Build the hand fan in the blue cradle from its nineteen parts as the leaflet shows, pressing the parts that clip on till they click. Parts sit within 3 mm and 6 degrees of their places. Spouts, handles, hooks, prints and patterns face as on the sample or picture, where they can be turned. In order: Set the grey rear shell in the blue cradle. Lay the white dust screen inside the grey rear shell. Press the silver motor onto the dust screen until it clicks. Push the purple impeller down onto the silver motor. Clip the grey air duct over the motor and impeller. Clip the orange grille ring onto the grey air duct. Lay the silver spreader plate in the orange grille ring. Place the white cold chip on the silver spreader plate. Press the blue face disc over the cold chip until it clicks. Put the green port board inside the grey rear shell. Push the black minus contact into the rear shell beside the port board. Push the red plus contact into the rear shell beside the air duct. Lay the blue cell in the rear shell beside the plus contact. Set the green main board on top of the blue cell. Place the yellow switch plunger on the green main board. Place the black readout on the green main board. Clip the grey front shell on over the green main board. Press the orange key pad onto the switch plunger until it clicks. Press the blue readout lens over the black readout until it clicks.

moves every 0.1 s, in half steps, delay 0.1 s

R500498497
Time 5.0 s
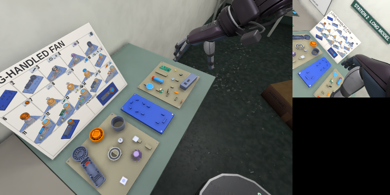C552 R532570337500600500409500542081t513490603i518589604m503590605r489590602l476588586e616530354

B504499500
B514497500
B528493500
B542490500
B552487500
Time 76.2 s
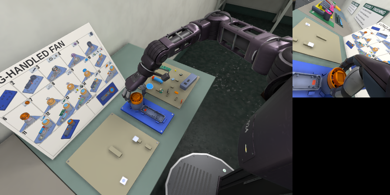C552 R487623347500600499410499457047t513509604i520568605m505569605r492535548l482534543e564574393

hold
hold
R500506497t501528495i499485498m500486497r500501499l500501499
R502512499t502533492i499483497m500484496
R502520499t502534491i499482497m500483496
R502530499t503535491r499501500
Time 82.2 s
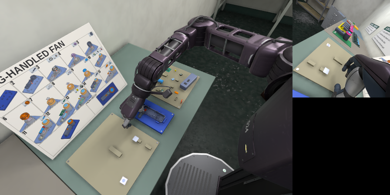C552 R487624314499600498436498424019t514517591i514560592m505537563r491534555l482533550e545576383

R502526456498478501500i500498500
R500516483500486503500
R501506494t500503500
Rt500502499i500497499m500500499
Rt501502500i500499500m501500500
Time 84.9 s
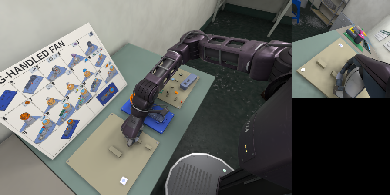C552 R486638308498600497444496417007t515525590i515552592m505536559r491534553l482533548e542585379

Rm500500497r500500498
Rr500500498l500500498
Rm500500497r500500498
R500496497
R502488499
R500472507
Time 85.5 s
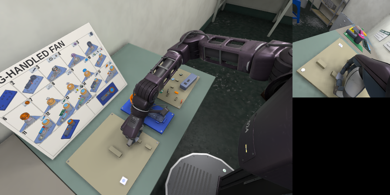C552 R487637308498600497444497417007t514525590i515552592m505537555r492534550l482533545e542584379

R501450524
R500438550500498500500
R500438577
R501444596
R501450603500498500500e556466539
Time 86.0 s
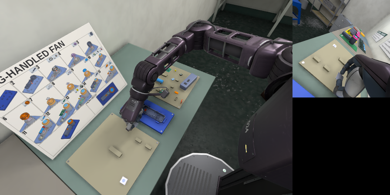C552 R487624323498600497445496417007t514525591i515552592m505536554r492534550l482533545e550577386

R501456603
R499462603500498500500
R500476584
R501494556
R502504526
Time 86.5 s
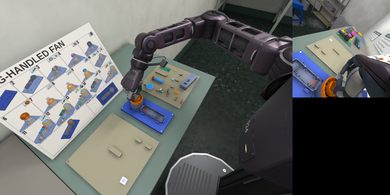C552 R487617345497600496446496416007t514525591i515552592m505536554r492534550l482533545e560573391

hold
hold
R500500497
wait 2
R500508497500500503500
R499516498496502505500
R499520498
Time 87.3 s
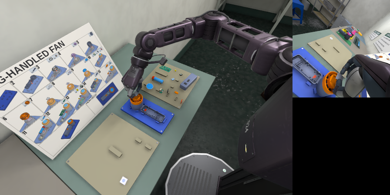C552 R487618346497600497446495416007t514525591i515552592m505536554r492534550l482533545e561574392

R499518498
R500514497
R500512497
hold
hold
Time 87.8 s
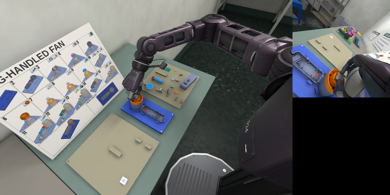C552 R486622346495600495445493417007t514525591i515552592m505536554r492534550l482533545e561576391

hold
Rt501502499m500501500r500501499l500501499
Rt500501500i500499500m500501500r500500499l500501500
Rt500499500i500501500m500499500r500499500l500499500
Rt499497500i499504500m500499500r500500501l500499501
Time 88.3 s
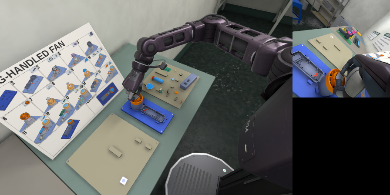C552 R486622346495600495445493417007t515524591i515552592m505537554r492534549l482533545e561576391

Rt499496501
Rt500498500i500504500m500500503r500500502l501500501
Rm500500505r500500503l500500502
Rl500500502
R500498497m500500504r500500503l500500502
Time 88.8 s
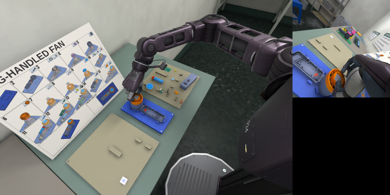C552 R486622346495600495445493417012t514521591i515557592m505536559r492534552l482532547e561576391

R500486490l500501502
R498474477500498500500t500499500i500502500m500500502r500500502l501500501
R494476445502496499500l501500501
R492490412502496499500m500501501r500500501l500500501e458486484
R488504389502496499500l500500501
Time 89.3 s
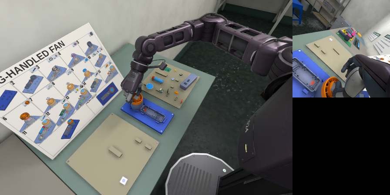C552 R485619337496600496447494416014t514521591i515559592m505536562r492534555l482533549e556574390

R488510382l500500501
R487514381500496500500
R489514381500496500500
R489516381502496499500
R488514379500496500500e428506436
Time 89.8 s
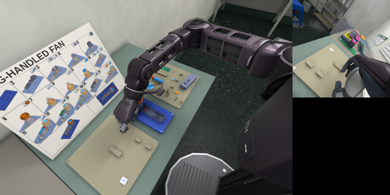C552 R482622309497600497449495414015t514520591i515559592m505537562r492534555l482533550e539575379

R487516381500496500500e432506431
R488516382500496500500e434508424
R489518384502496499500
R489520391500496500500
R492520414500496500500
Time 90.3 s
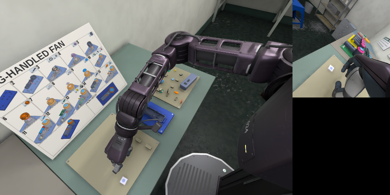C552 R479627280498600497452497412015t514520591i515559592m505537562r492534555l482533550e523578359

R495520446
R498514477
hold
R502500499500500500500
hold
hold
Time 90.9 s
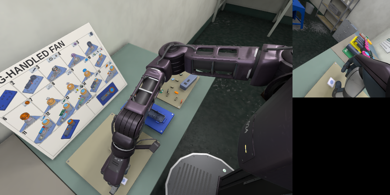C552 R478629273498600497453497412015t514520591i515559592m505537562r492534555l482533550e521580354

R500516500
R498532501
R498546501
R500546500
R502536499
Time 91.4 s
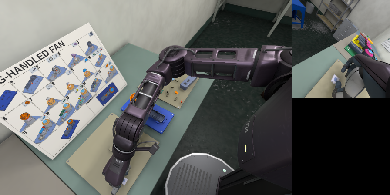C552 R478637274499600497453497412015t514520591i515559592m505537562r492534555l482533550e521585353

R502522499
hold
hold
Ri499500500
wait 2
Rt500505500i501495500
hold
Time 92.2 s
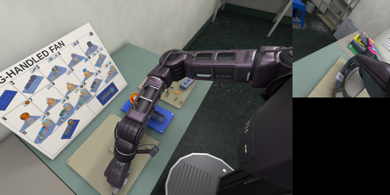C552 R478640274498600497453497412014t514521590i514559592m505537562r492534555l482533550e522587353

Ri501495500
Ri500495500
Rt500501500i500495500
Rt500498499i500499499
Rt500501499i500497498m500500499r500500499l500500499
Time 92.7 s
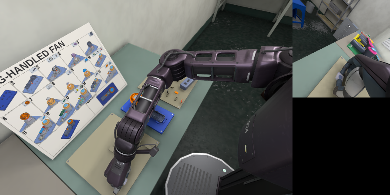C552 R478640274498600497453497412008t514524590i515552592m505537562r492534555l482533550e522587353

Rt501503498i501497498m500500497r500500497l501500498
Rt501504499i501496499
Rm500500497l501500498
R500502497m500500497r500500498l500500498
Rr500500498l500500498
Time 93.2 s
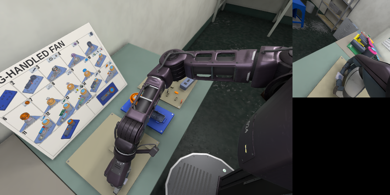C552 R478640274498600497453496412007t515524590i515552592m505537558r492534552l483533547e522587353

Rt500503499m500500497r500500498l500500498
R502500499
R502494499m500500498r500501498l500501499
R501484502
R503468520500502500500t500505498i500495498l500501499e505474524
R507456547e515468544
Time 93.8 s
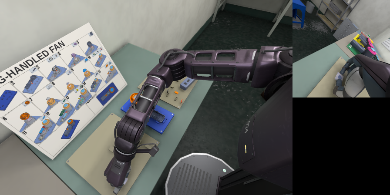C552 R478638274499600497453497412007t515524591i515552592m505537554r492534549l482534545e522585354

R510454577500504500500r499501499l500501499e530464567
R514458597500504500500e542468578
R514462607500504500500
R515464608500504500500
R515468608502504499500
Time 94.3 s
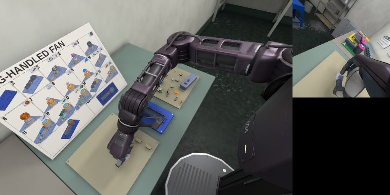C552 R480628295498600497450496413007t515524591i515552592m505537554r491535548l482535544e533577372

R514468607502504499500
R512468608502504499500
R514468607500506500500e564478550
R514468607
R514468607502504499500
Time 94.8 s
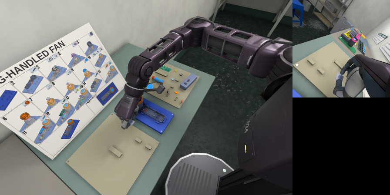C552 R484620322498600497447496415007t515524591i515552592m505537554r491535548l482535544e549572386

R513472605502504499500
R512478598502504499500
R509492570502504499500
R505504541
R502508516
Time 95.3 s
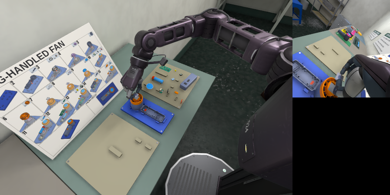C552 R487615345498600497444497417007t515524591i515552592m505537554r491535548l482535544e560571392

R501504504500502500500
R500500497
hold
hold
R498512497501498494500
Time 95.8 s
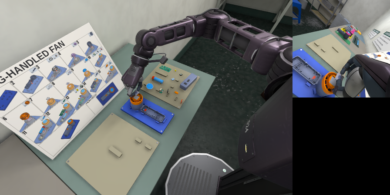C552 R487616347498600497443497418007t515524591i515552592m505537554r491535548l482535544e560572392

R498526497502496489500
R498530497
R499524498
R500516497e500500500
R500512497
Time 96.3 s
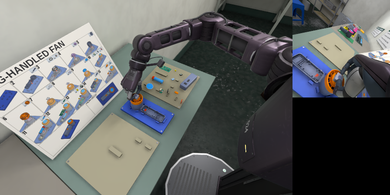C552 R486622347503600498445500417007t515524591i515552592m505537554r491535548l482535544e558574390

R500506497
hold
hold
Rt500502499i501497499
Rt501500500i500499500
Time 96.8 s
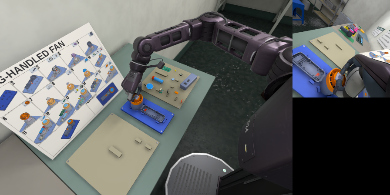C552 R486623346503600498445500417007t515524591i515552592m505537554r491535548l482535544e558574390

Rt500498500i500502500
Rt499496500i499504500
Rt499497500
Rt500499500
hold
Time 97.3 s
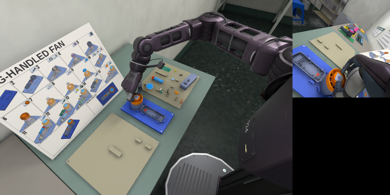C552 R486623346503600498445500417012t514521591i514555592m505537554r491535548l482535544e558574390

Ri500501500
R502492499500502500500
R502480499500508500500i500502500
R506474508501518502500t499491501i499510500m500500504r500500502l500499503
R513476521501530502500m500500505r500500503
R524488539501538502500m500500505r500499503
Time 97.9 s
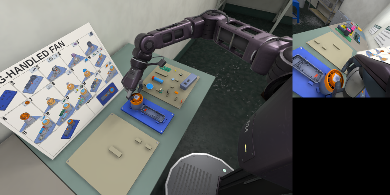C552 R487619348502600498436500423023t514515592i514563592m505537558r491535550l482534546e561571392

R534502560501542502500t499498499m500500504r500500502l500500502
R543518575503542500500m500500503r500500502
R550532588503540500500
R548540586503538500500r500500502l500500501
R543540575503540500500
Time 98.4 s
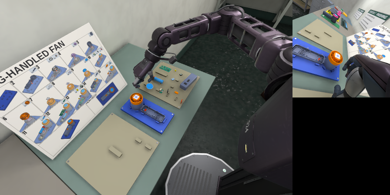C552 R497624367501600499414500450026t513513591i513566592m505537562r491535553l481534548e580572397

R529532553503536500500
R515522527503528500500r500500501l501500501e524494502
R506514508501516502500e510498500
R500506500501508502500r500499501e503496500
Rl500499501e500498500
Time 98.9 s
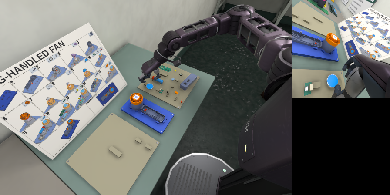C552 R501629375500600500405500469026t513513591i513566592m505537562r491534555l482534549e586571397

hold
hold
R500504497507500502500t500499500i500501500
R499512496515500507500l501500500
R499520496524500512500
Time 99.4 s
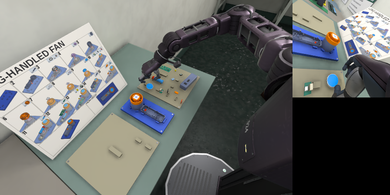C552 R501630375498600504405499469027t513512591i513566592m505537562r491534555l482533550e586571397

R499524496528500514500
R499526496521500512500
R499530496512500506500
R500528497
R502522499
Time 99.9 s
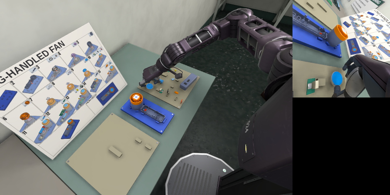C552 R501637375491598518405497469027t513512591i513566592m505537562r491534555l482533550e586575397

R502512499
hold
R499500498
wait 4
R499498498
hold
hold
hold
